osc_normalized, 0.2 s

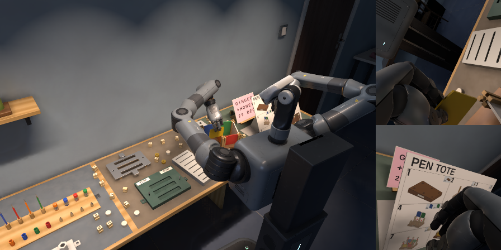R 419 -400 243, -1 0 -100, 82 -57 -1, 15, tips 17 31 124, 25 63 125, 6 62 125, -13 41 66. L 505 -67 171, -7 -30 -95, 97 -23 0, 0, tips 17 -39 123, 24 -55 124, 6 -53 124, -13 -42 57. Base. Camera -445 654 1012, 71 -41 -57, -48 -88 2

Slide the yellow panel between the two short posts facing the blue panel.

[0.000, 0.000, 0.000, 0.000, 0.000, 0.000, 0.68, 0.000, 0.000, 0.000, 0.000, 0.000, 0.000, 0.000, 0.000, 0.000, 0.000, 0.000, 0.000, 0.002, -0.005, -0.026, 0.006, 0.012, -0.059, 1.00, 0.000, 0.000, 0.000, 0.000, 0.000, 0.000, 0.000, 0.000, 0.000, 0.000, 0.000, 0.000, 0.000, 0.000, 0.000]
